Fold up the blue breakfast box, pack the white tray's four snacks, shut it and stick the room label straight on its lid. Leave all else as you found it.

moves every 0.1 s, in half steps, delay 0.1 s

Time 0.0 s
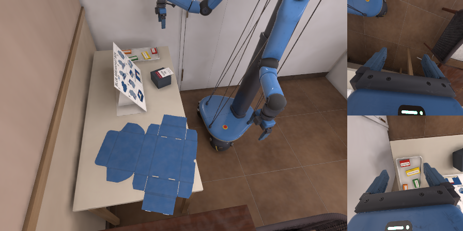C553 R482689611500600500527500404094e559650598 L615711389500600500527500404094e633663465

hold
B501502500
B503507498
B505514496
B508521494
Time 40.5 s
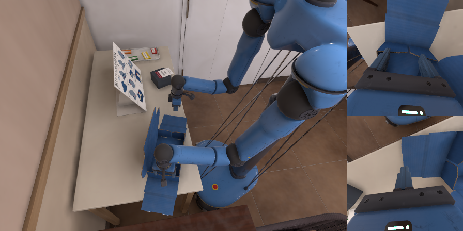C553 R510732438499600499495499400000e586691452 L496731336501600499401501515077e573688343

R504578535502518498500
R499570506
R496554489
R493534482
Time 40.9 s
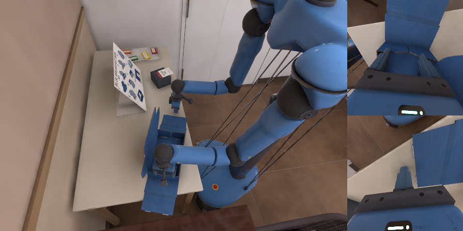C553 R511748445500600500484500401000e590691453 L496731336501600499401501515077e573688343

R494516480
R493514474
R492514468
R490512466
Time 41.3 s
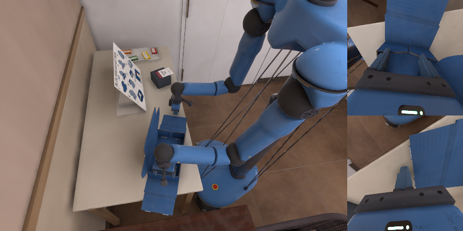C553 R510749443500600501484501401000e589691453 L496731336501600499401501515077e572688343

R491508470
R493502480496500501500
R494492487483500503500
R494478487471500505500
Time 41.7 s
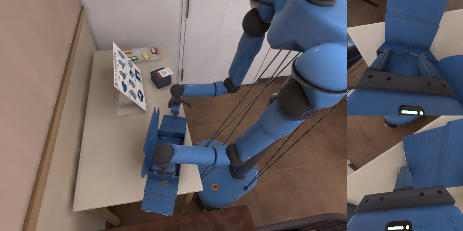C553 R510749440500600500484500401000e588691453 L496731336501600499401501515076e573688343

R494468487464500505500
R495470485464500505500
R494480487477498504500
R496492491489498502500
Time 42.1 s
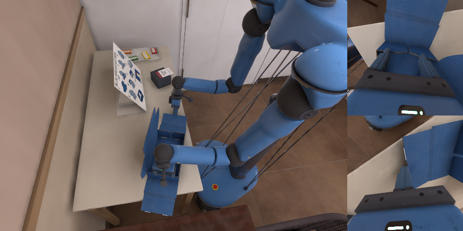C553 R510743439496597476484476404000e591691453 L496731336501600499401501515076e573688343

hold
hold
R496490489483500503500
R495478485469500504500
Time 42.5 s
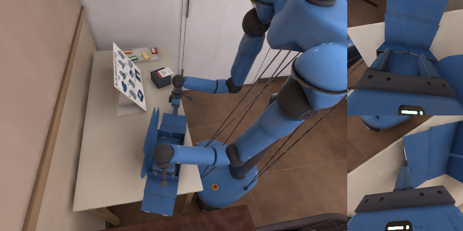C553 R509742438495595470485469406000e592691453 L496731336501600499401501515076e573688343

R495472483462500505500
R494478480460498507500
R493502472460498507500
R492522466462500505500
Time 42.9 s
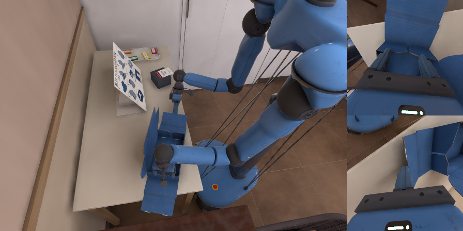C553 R509738436492585447487447416000e592691453 L496731336501600499401501515076e573688343

R493514470473500503500
R494492480487500502514
R495464481496500501500
R495444473498500500534
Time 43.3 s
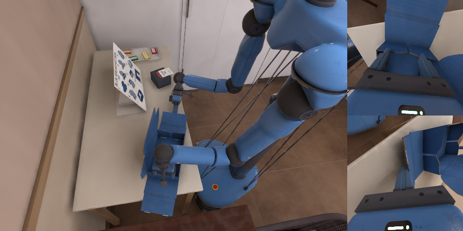C553 R508738431490575434488434426000e592691452 L496731336501600499401501515077e573688343

R491440460
R488446447500500500540
R486458432500500500540
R484470424500500500532
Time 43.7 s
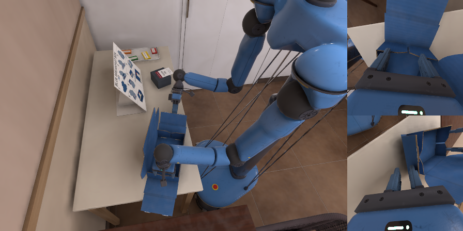C553 R507725419489575434488434426040e591691453 L496731336501600499401501515076e573688343

R483486415
R484498412
R484518422
R488534437
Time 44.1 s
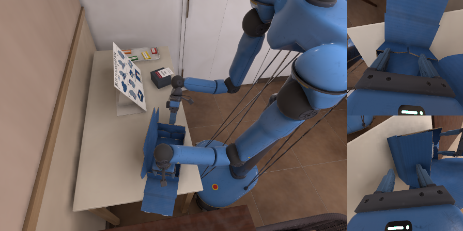C553 R504723403489575434488434426058e589691453 L496731336501600499401501515076e573688343

R490540455506500499500
R491542470517500497500
R495534483525500495497
R496520491534500494495
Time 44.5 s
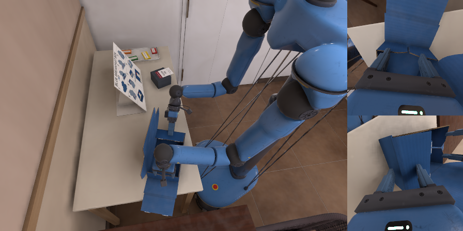C553 R503731394490580440488440421058e585690452 L496731336501600499401501515076e573688343

R497516495538500493500
R496520499540500493493
R496524501540500493500
R498528502540500493494
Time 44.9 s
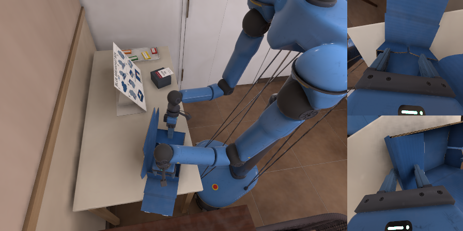C553 R502734393494593464485464408048e578690448 L496731336501600499401501515077e572688343

R497534504540500493500
R497538506540500495494
R499536506534500504500
R503530505527500517500
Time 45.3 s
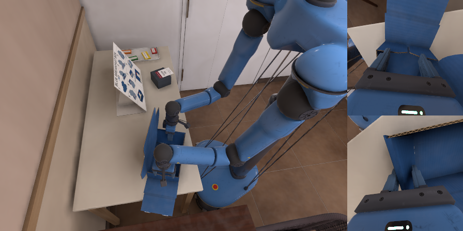C553 R502740394497600492484492402036e572688442 L496731336501600499401502515077e572688343

R503520505517502528500
R504512503510500534497
R504506501507500538500
R504502501505500538500
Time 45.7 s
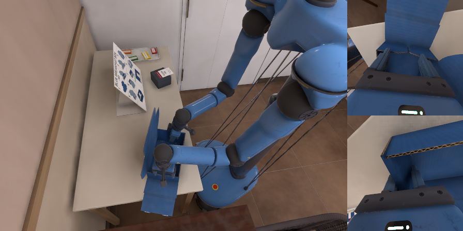C553 R504744395474597504485500401034e578689443 L496731336501600499401501515077e572688343

R504500499505500538500
R504500499506500534466
R501500504504500521500
R500502510
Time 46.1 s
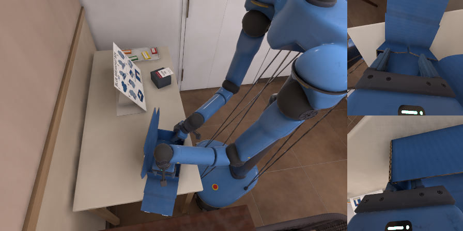C553 R505743395450586507484499401024e586690450 L496731336501600499401501516076e572688343

R498504512
R498504512
R498502512
R498502510
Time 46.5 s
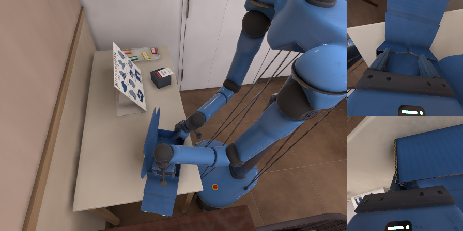C553 R506743397449586507484499401013e588691452 L496731336501600499401501515077e572688343

hold
hold
L501490514504492501460
L502462533508480500460
